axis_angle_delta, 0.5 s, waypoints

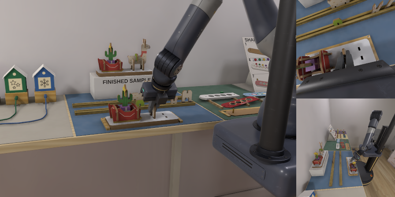R 380 281 46, 57 0 -82, 0 -100 0, 6. Base. Camera -540 629 371, 90 -32 -28, -33 -94 3

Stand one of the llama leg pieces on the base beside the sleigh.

position: 0.0 0.0 -0.1; rotation: 0.53 0.85 0.00 0.5; gripper: 1.7
base: 0.0 0.0 0.0
